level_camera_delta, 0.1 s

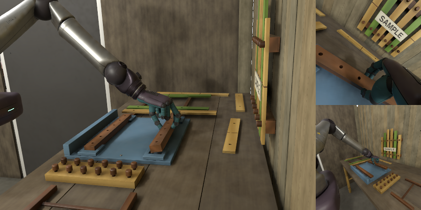R 14 314 910, 21 98 -3, 95 -21 -24, 28, tips 14 25 124, 23 68 125, 6 68 125, -10 43 56, -22 42 51. Base. Camera 362, -1 26 97, 100 5 0

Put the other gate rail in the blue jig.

R498504500500500500485t503530489i498485496m499487495r500499500l500500500 B500500500
